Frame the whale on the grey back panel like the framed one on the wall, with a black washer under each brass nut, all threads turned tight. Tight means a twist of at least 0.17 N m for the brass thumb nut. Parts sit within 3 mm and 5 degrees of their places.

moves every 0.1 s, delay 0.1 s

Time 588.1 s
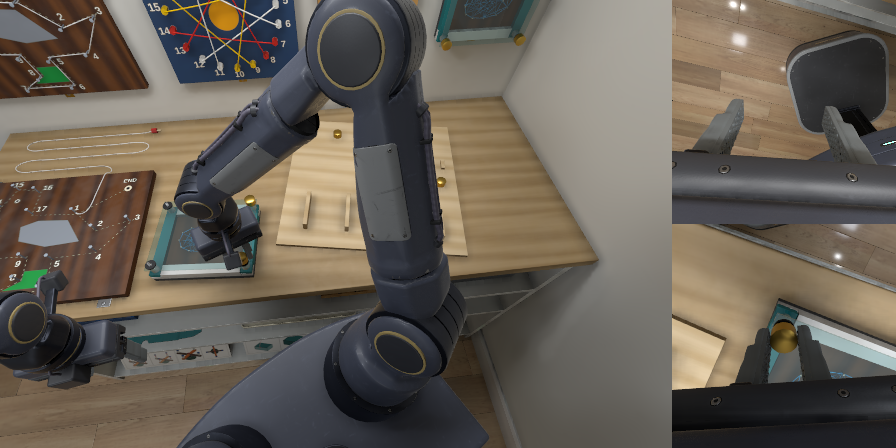C558 R448656327500600500413500451024e504543326 L406646275500600500596500526072e412534217 E464558

R501504499
R500503499
hold
hold
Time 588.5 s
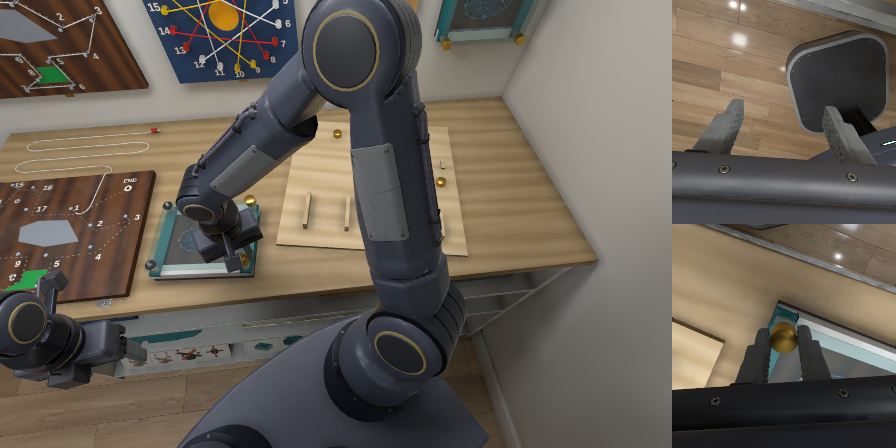C558 R448657326500600500413500451024e503544326 L406646275500600500596500526072e413534217 E464558

R501499499
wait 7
R501499499500523500500
R501499499500545500500
R501499499500556500500
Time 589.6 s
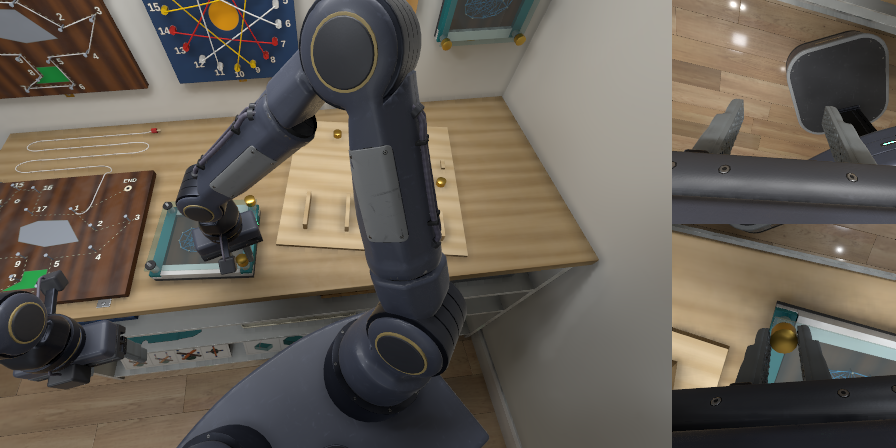C558 R448657326500600500402500480024e502542324 L406646275500600500596500526072e413534217 E464558

R501499499500555500500
R500499499500556500500
R500499499500556500500
R500499499500556500500
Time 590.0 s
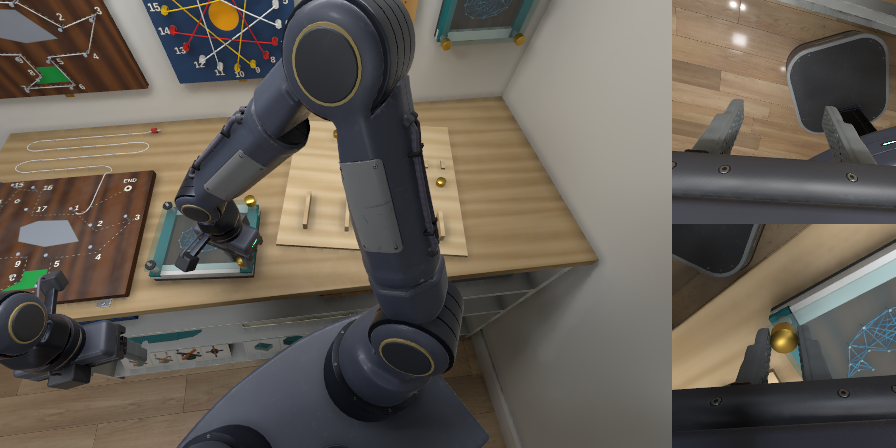C558 R448657326500600500417500556024e499540318 L406646275500600500596500526072e412534217 E464558

R500499499500556500500e489495480
R500499499500556500500
R501499499500557500500
R501499500500556500500
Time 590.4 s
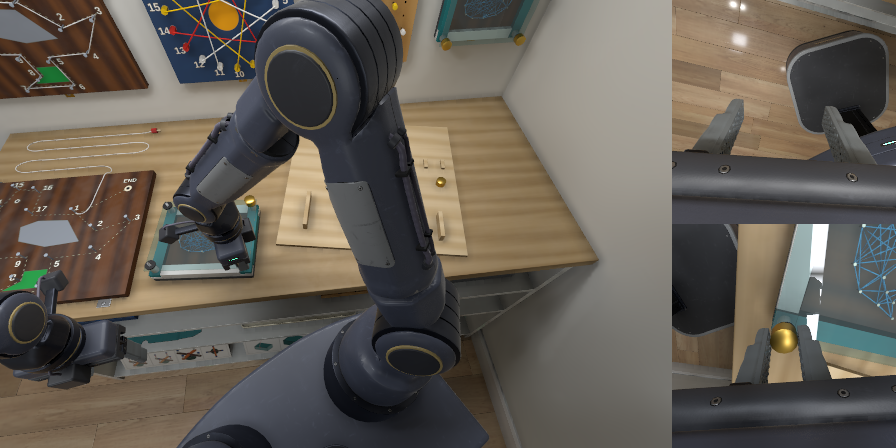C558 R448657326500600500482500598024e495538310 L406646275500600500596500526072e412534218 E464558

R501499500500558500500
R501499500500556500500
R501499500500555500500
R501499500500556500500
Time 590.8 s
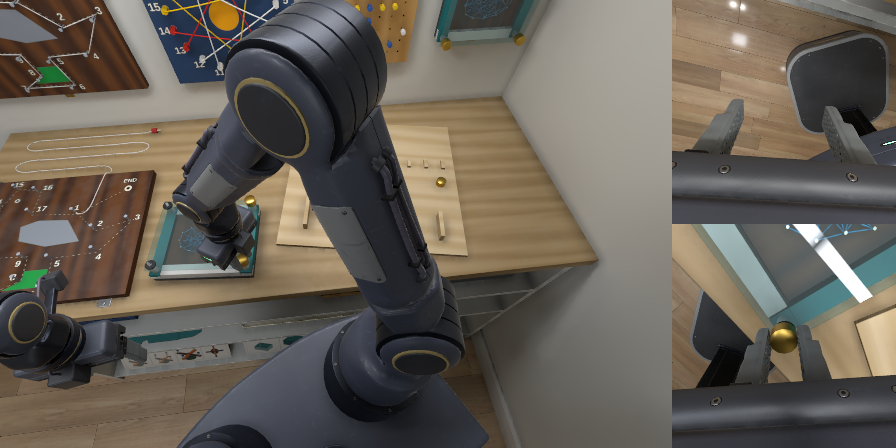C558 R448657326500600500558500581024e491538303 L406646275500600500596500526072e413534218 E464558

R501499500499558500500e486502478
R501499500499556500500
R501499500500557500500
R501499500500556500500
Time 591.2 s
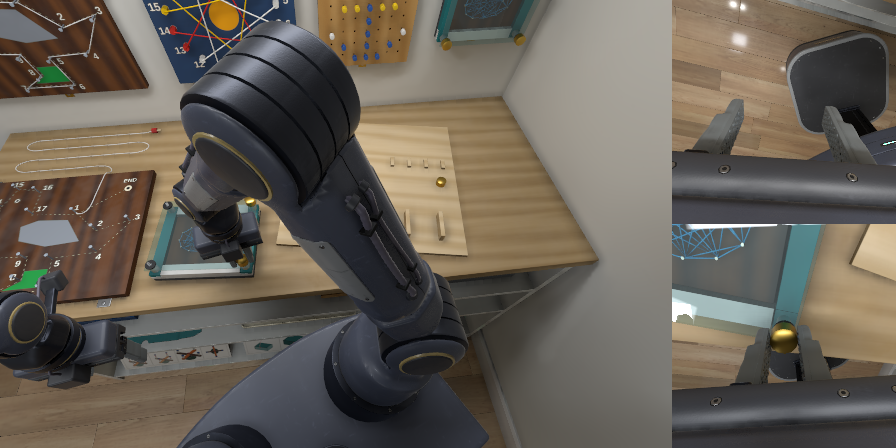C558 R448657326500600499599500513024e485539294 L406646275500600500596500526072e413534218 E464558

R501499500500556500500
R501499500500557500500
R501499500500557500500
R501499500500556499500
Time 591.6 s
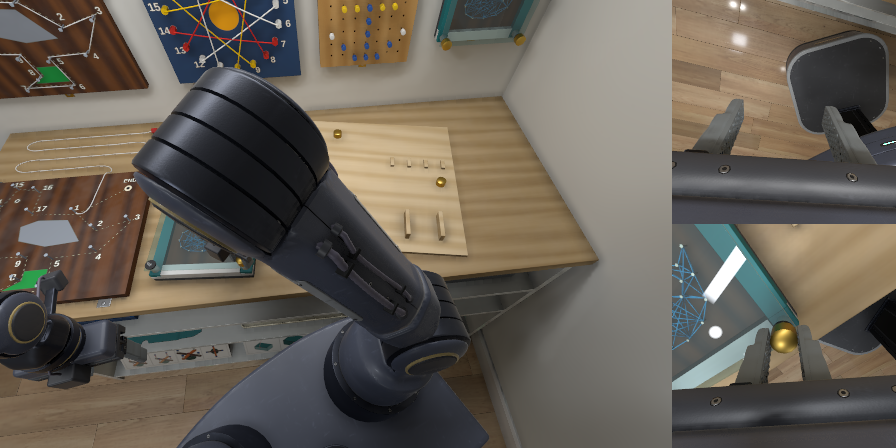C558 R448657327499600499578500437024e480541285 L406646275500600500596500526072e413534218 E464558

R501499500500555499500
R501499499500556499500
R501499499500553500500e483514475
R501499499500534500500
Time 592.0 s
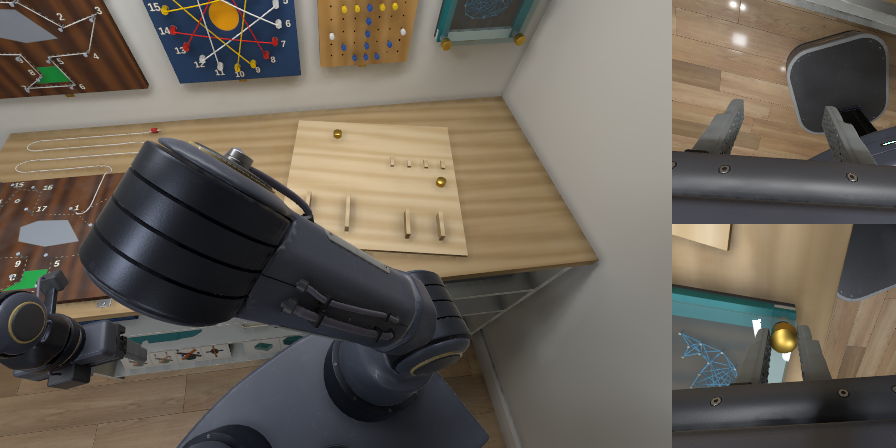C558 R448657327500600500510500401024e473546275 L406646275500600500596500526072e413534218 E464558

R501499500500513500500
hold
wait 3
R501499500500500500510
R501499500500498500505
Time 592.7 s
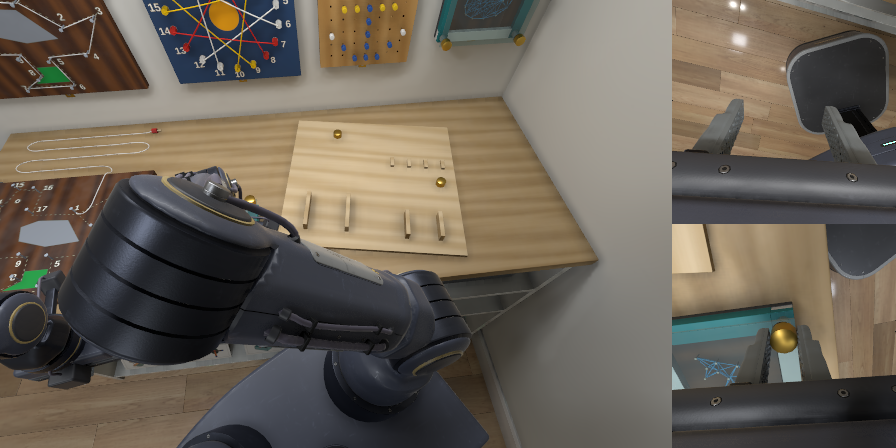C558 R448658327500600500499500400024e472547273 L406646275500600500596500526072e412534218 E464558

R501499500500493500500
R501500499500475500500
R501500499500456500500
R502499500500446500500
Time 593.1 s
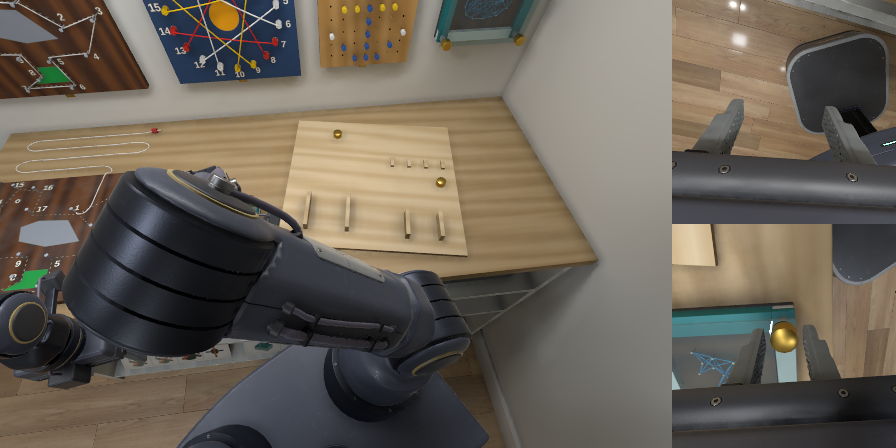C558 R448658327500600500522500402029e475545277 L406646275500600500596500526072e413534218 E464558

R502499500500443500500
R501499500500444501500
R501499499500444501500
R501499499500445500500
